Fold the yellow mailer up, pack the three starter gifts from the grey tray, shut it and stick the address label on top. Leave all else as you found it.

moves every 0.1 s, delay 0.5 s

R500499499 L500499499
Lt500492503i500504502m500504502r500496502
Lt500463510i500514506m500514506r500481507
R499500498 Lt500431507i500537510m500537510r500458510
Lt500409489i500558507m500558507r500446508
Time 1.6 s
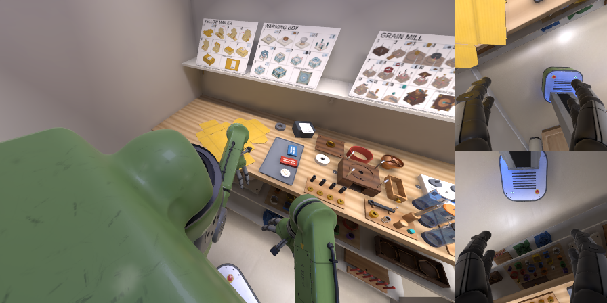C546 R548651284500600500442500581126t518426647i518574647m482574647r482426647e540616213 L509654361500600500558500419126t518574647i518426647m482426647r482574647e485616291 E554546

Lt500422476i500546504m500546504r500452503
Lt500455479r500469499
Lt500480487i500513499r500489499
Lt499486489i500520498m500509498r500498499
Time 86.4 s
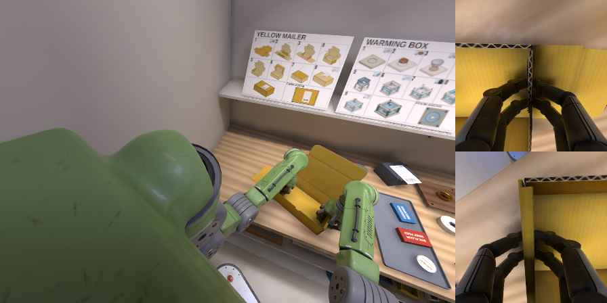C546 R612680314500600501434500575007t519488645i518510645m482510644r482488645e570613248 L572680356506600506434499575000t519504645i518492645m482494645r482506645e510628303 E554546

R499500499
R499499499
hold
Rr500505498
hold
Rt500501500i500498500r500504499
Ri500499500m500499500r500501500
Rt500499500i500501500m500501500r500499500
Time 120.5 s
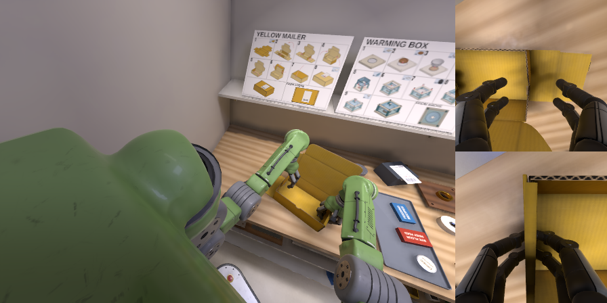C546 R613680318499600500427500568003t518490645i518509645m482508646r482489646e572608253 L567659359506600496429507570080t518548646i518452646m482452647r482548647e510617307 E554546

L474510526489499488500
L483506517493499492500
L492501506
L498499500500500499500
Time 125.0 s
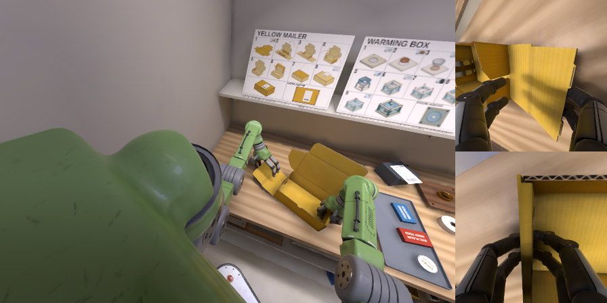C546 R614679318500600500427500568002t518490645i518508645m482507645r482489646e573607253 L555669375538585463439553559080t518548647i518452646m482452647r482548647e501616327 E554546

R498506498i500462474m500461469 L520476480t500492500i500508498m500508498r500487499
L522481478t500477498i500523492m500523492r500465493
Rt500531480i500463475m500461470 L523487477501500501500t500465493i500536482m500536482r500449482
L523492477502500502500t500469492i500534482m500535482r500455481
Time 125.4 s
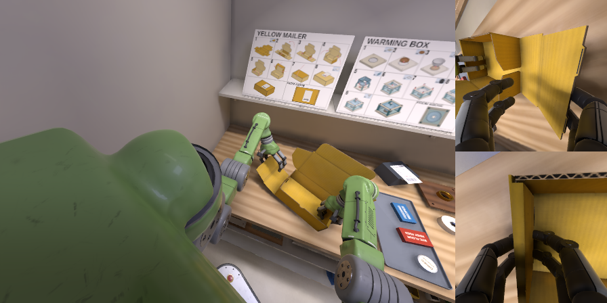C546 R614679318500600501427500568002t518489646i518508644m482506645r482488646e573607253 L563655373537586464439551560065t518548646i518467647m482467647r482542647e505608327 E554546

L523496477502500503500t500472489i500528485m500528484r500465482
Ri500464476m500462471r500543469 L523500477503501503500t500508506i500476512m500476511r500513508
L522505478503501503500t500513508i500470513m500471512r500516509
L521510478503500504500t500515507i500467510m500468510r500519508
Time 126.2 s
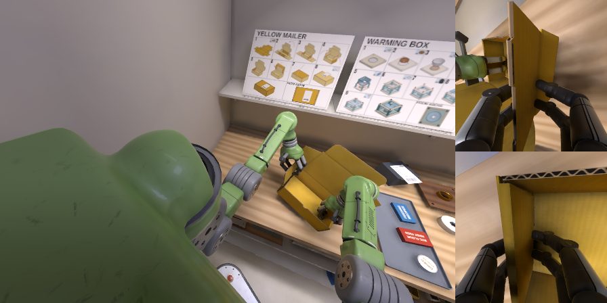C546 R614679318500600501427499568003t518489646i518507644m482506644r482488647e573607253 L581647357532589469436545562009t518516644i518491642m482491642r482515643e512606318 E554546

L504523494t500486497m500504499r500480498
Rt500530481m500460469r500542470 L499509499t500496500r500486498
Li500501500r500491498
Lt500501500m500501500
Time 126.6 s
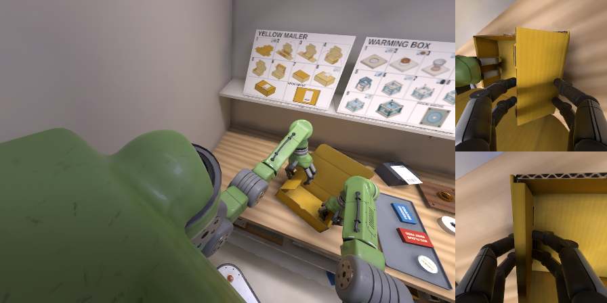C546 R615680317501600499427501569002t518489646i518507644m482506644r482487646e574607253 L587653351525594476433534566057t518544650i518472648m482470648r482547649e517608314 E554546

Lt500502500r500501499
L498497501t500503500r500504500
L491482509r500505501
L482467518t500503501
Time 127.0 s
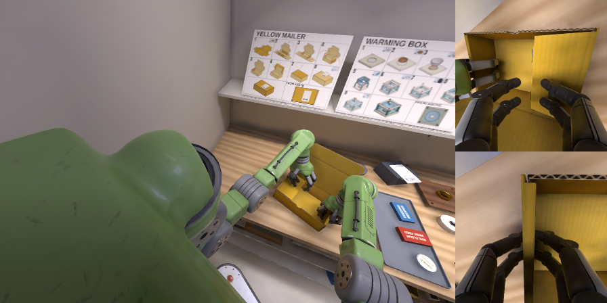C546 R614679318501600500427500569002t518490645i518508644m482506645r482488646e572607254 L589660349524594477433534566031t518522646i518475647m482475646r482522647e517613312 E554546

L473466526e493483514
L467474531r500501500e491485517
L465480535t500499500e490487520
L463486536
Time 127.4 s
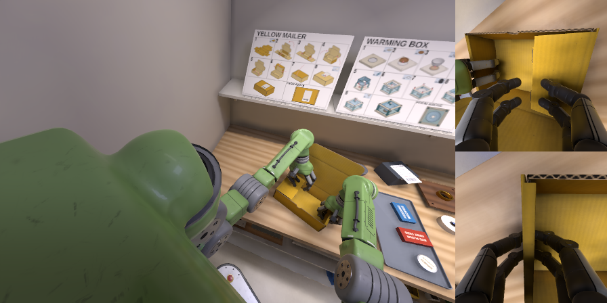C546 R614679318501600500427500568002t518490645i518508644m482506645r482488646e573607254 L588659349525594476433534566031t518523646i518476647m482476646r482522646e517613312 E554546

L462493536500500501500
L462499536
L465509533
L470519528
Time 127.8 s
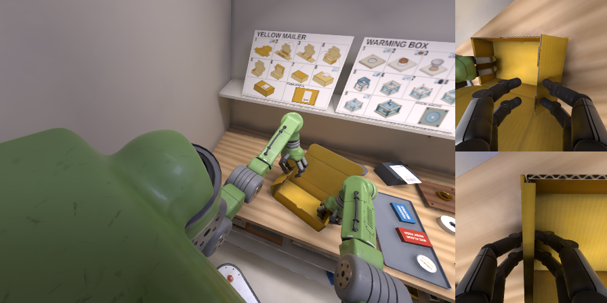C546 R614680318501600500427501568002t518490645i518508644m482506645r482488646e573608253 L576647361525594476433534566033t518525647i518476647m482476646r482524647e513607317 E554546

L487531511
L505536494
L518523482
L523505477
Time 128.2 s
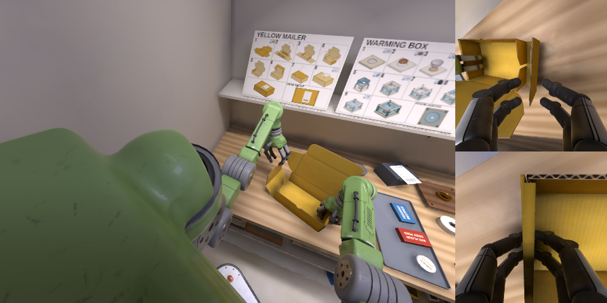C546 R614680318501600500427501568002t518490645i518508644m482506645r482488646e573608253 L560645377525594476433534565032t518524647i518476647m482476646r482524647e508603325 E554546

L524496475500500499500
Rt500529482i500460470m500460468r500542471 L523496476498500498500
L523497477496500496500
L523499477494500494500
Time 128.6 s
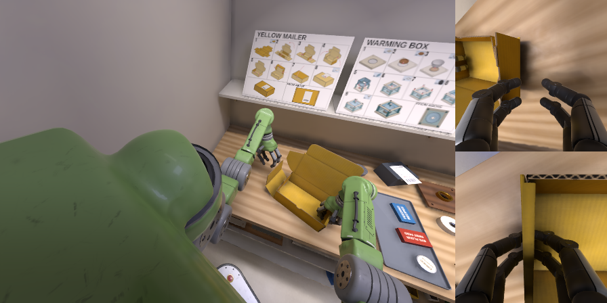C546 R614680318501600500427501568002t518490645i518508644m482506645r482488646e573608253 L557658380524594475433534565032t518524647i518476647m482476646r482524647e506609328 E554546

L523502477493500493500
L521507478493500493500i500499500
Re501501500 L513515487495500495500e501514498
Re501500500 L504521495499500498500e500515498
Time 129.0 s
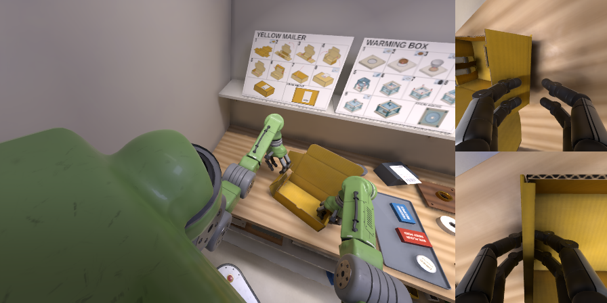C546 R614680318501600500427500568002t518489645i518508644m482506645r482488646e573608253 L567657370526593474433536565032t518524647i518476647m482476646r482524647e509611323 E554546

Re501500500 L498521495506500505500e501513491
L496519490511500512500
L497518487514500515500
L498518488515500516500
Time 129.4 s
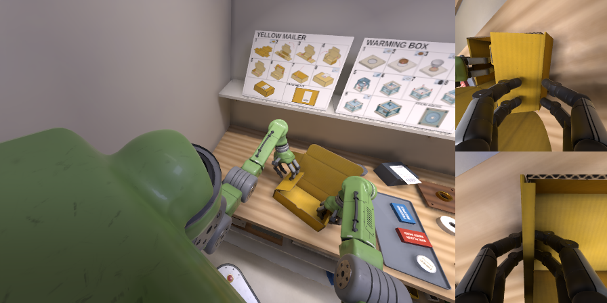C546 R614680318501600500427500568002t518489645i518508644m482506645r482488646e573607253 L576659361534588466437548561032t518524647i518477646m482476646r482524647e510612320 E554546

L499518492516500516500m500502500
L500519495515500515500
L501519497511500512500
L501517499507500508500i500502500
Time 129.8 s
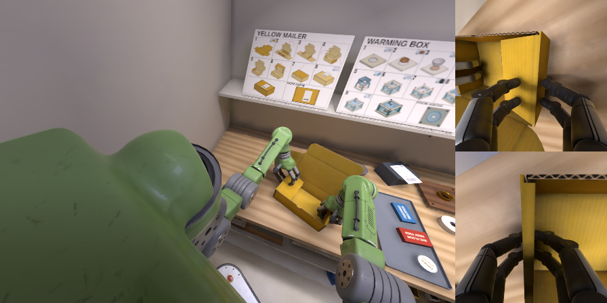C546 R614679318501600500427500568002t518489645i518508644m482506645r482488646e573606253 L576667359526593475433536565033t518524647i518475647m482475647r482524647e511617316 E554546

Rt500529483m500459467r500541472 L500511499504500504500m500503500
hold
hold
hold
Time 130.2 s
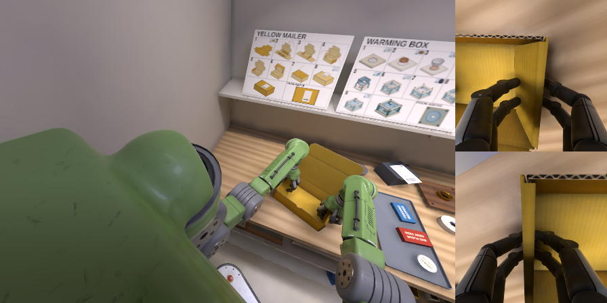C546 R614679319501600500427500568002t518490645i518508644m482507645r482488646e573606254 L575674356505600495429507570033t518524647i518475647m482475647r482524647e514621309 E554546

L499500501t500494500m500501500r500495500
L498500501i500499500
L498500501t500494500r500495500
L498500501t500501500m500501500r500495500
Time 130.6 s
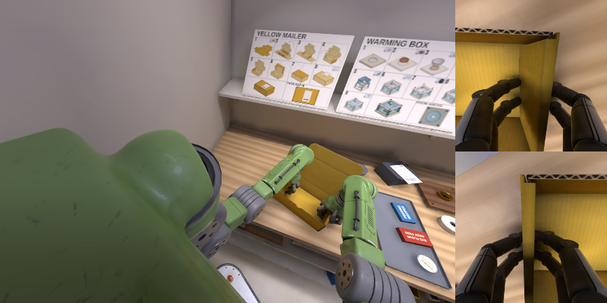C546 R614679319501600500427500568002t518489645i518508644m482506645r482488646e573606254 L575678356500600500428500570032t518524647i518476647m482476647r482524647e516622307 E554546

L498500501r500494500
L498500502
L498500502t500492498i500508498m500510497r500493497
L498500501t500482494i500522493m500524492r500480491
L498500501t500475489i500534485m500535484r500470483
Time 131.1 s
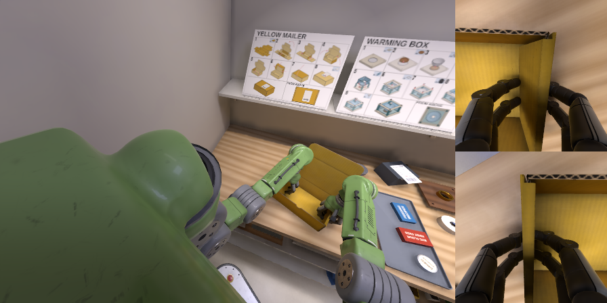C546 R614679319500600500427500568002t518489645i518508644m482506645r482488646e573606254 L574678357500600500428500570029t518520647i518475647m482475647r482520647e515622307 E554546

Lt500478488i500535483m500537482r500468481
Lt500480490i500531485m500533484r500470483
Li500517492m500519491r500476486
Lt500489494i500513494m500515493r500481490
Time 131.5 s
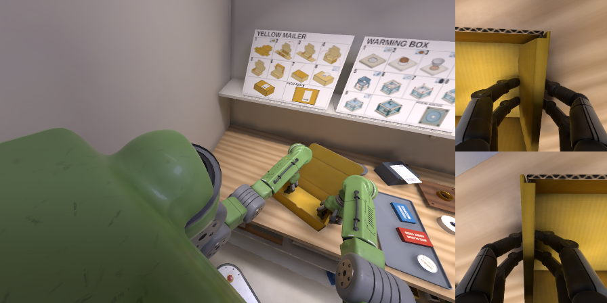C546 R614679319500600500427500568002t518489645i518508644m482506645r482488646e573606254 L574678358500600500428500570030t518520647i518475647m482474647r482516647e515622308 E554546

Ri500460469m500459466r500541473 Lt500496498i500505498m500505498r500493497
Lt500500499i500501500m500501500r500499500
Lt500499500i500501500m500501500r500499500
L502497498t500499500
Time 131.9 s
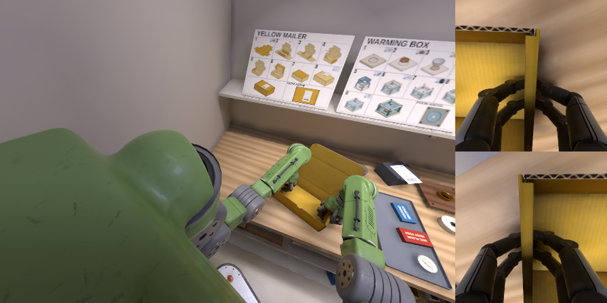C546 R614679318501600500427500568002t518489646i518507644m482506645r482488646e573606253 L573678358499600500428500570003t518509643i518489642m482489642r482508643e515622308 E554546

L501489498r500498499
L501483498r500497499
L501487499t500497499i500502499m500502499
L501494499t500497498r500496498
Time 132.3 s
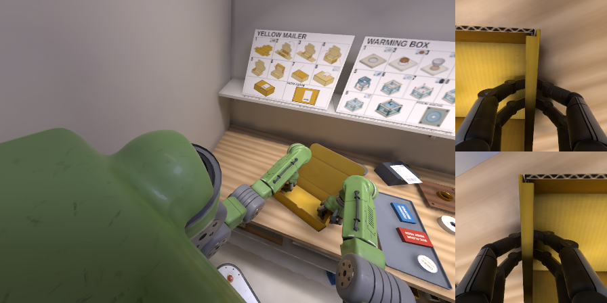C546 R614679318500600500427500568002t518489646i518507644m482506645r482488646e573606253 L573678358499600500428499570005t518510643i518488643m482488643r482509643e515622308 E554546

Lt500496498
Li500503498m500503498r500495498
Lt500496498
L500500499t500504502i500495503m500496502r500503502
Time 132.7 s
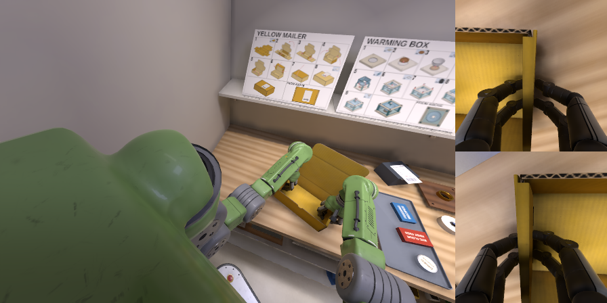C546 R614679318500600500427500568002t518489646i518507644m482506645r482488646e573606253 L573675358500600500428500570007t518511644i518488643m482487644r482510644e515621308 E554546

L500502499t500502502i500499502m500500502r500499501
L500504499t500501501i500502501m500502501r500497500
L500505500t500498499m500505499
L500506500t500497499i500504499r500494498
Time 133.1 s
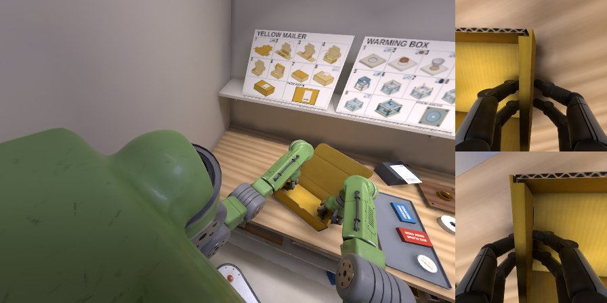C546 R614679318500600500427500568002t518489646i518507644m482506645r482488646e573606253 L573673358500600500428500570006t518510643i518488643m482487643r482510644e515620308 E554546

L500506499
L500506499t500498500
L500506499
L500506498
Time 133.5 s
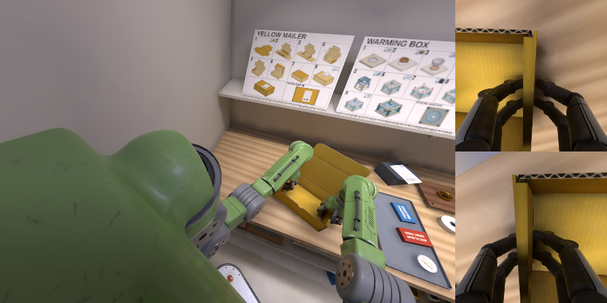C546 R614679318500600500427500568002t518489646i518507644m482506645r482488646e573606253 L573674358500600500428500570009t518512645i518487644m482487645r482511645e515621308 E554546

L500506498
L501505498
L501504498i500501500m500502500
hold
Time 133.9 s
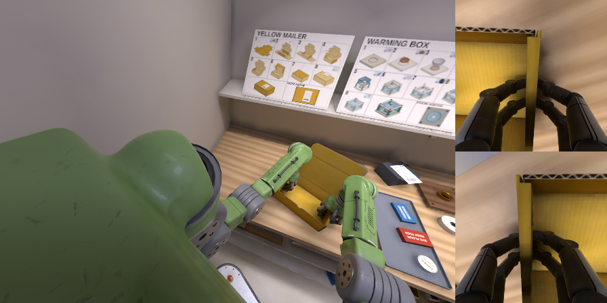C546 R614679318501600500427501568002t518489646i518507644m482506645r482488646e573606253 L573677358500600500428500570007t518512645i518489644m482488644r482511645e515622308 E554546

hold
hold
E492500
E468501
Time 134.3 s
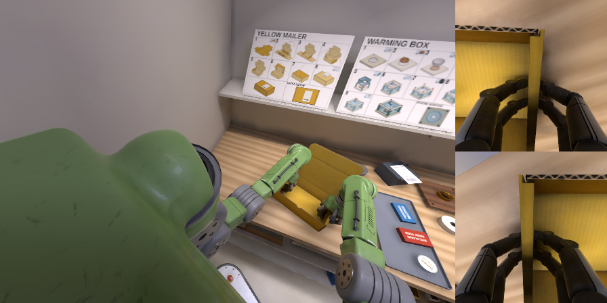C546 R614679318501600500427501568002t518489646i518507644m482506645r482488646e573606254 L573679358500600500428500570007t518512645i518489644m482489644r482511645e515622308 E554546

E435503
Lt500497499 E402504
E381505
E376505
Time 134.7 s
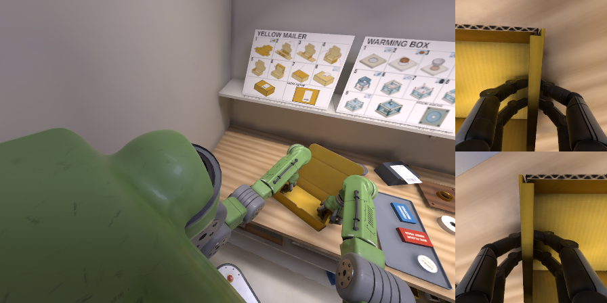C546 R614679319501600500427501568002t518489646i518507644m482506645r482488646e573606254 L573679358500600500428500570007t518512645i518489644m482489645r482511645e515622308 E554546

E389504
E419503
hold
hold
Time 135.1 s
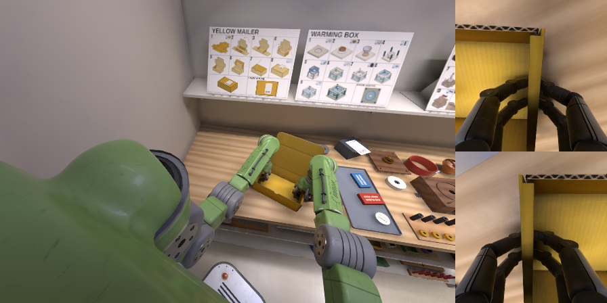C547 R585679347501600500411501545002t518489646i518507644m482506645r482488646e564605273 L535679374500600500412500547007t518512645i518489644m482489645r482511645e493622309 E538547

hold
hold
hold
Rm500459465
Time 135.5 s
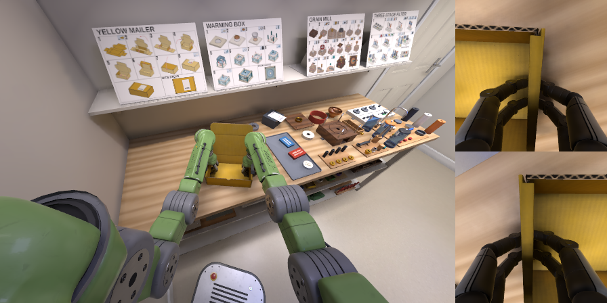C548 R527679373501600500400501503002t518489646i518507644m482506645r482488646e539605297 L470679376500600500400500504007t518512645i518489644m482489645r482511645e460622299 E512548

hold
R500505497 Lt500491496i500511495m500511495r500485493
R500502497 Lt500481490i500525486m500525486r500472484
R500500497 Lt500472483i500535476m500536475r500461472
Lm500535476
Lr500462473
Lr500463474
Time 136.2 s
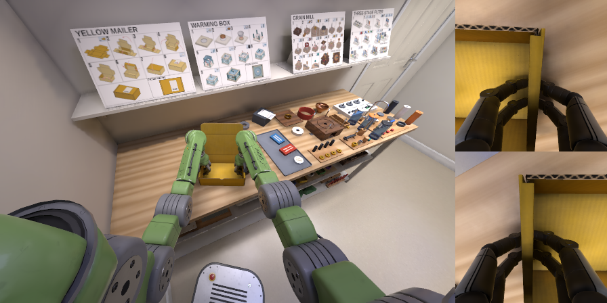C548 R521679374501600500400501498002t518489646i518507644m482506645r482488646e537605299 L464679374500600500400500500007t518512645i518489644m482489645r482511645e458622297 E510548

hold
R500500501500497501500 L502500495500497500500
R499500506500492501500 L502500490500492500500
R498500510500488501500 L502500487500488500500
R498500511500486501500 L502500486500487499500
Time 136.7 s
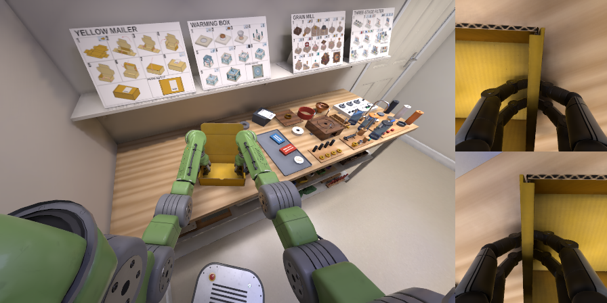C548 R521679373501600500400501498003t518489646i518507644m482506645r482488646e537605298 L464679374499600500400499500002t518509644i518491643m482490644r482509644e457622297 E510548

R498500509500489502500 L503500488500489499500
R498500504500493502500 L502500493500493500500
R499500501 L502500496
hold
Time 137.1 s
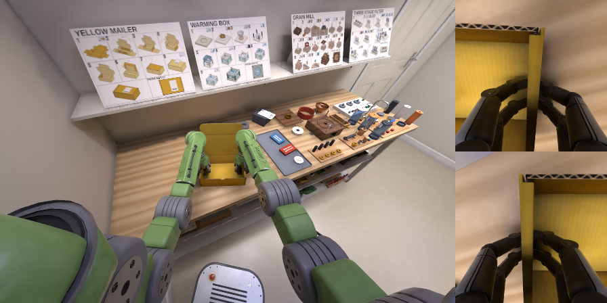C548 R521679376501600500401501489003t518489646i518507644m482506645r482488646e536603301 L464679371499600500400499490002t518509644i518491643m482490644r482509644e457623294 E510548

hold
hold
Rt500517492i500475485m500474483r500525488 Lt500485492i500521489m500521489r500477488
Rt500502499i500497499m500497499r500503499 Lt500499499i500502499m500502499r500497499
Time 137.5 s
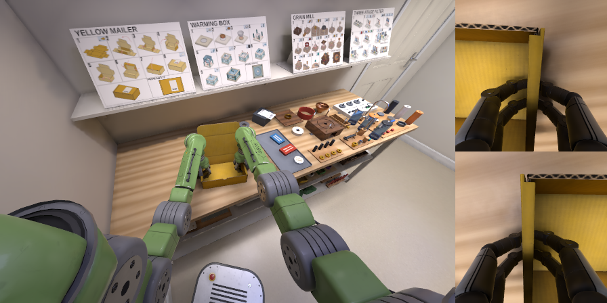C548 R520679379501600499402500478003t518489646i518507644m482506645r482488646e536601305 L464679368500600500402500480002t518509644i518491643m482490644r482509644e457623291 E510548

Rt500499500i500501500m500501500r500499500 Lt500501500i500499500m500499500r500501500
Rt500499500i500501500m500501500r500499500 Lt500501500i500499500m500499500r500501500
R500501498t500499500i500501500m500501500r500499500 Lt500501500i500499500m500499500r500501500
Rt500498500i500502500m500502500r500499500 Lt500502500i500498500m500498500r500501500
Rt500492499i500510500m500512500r500493499 Lt500508500i500491501m500491501r500509500
Rt500484500i500516501m500517501r500486499 Lt500511501i500490502m500490502r500512501
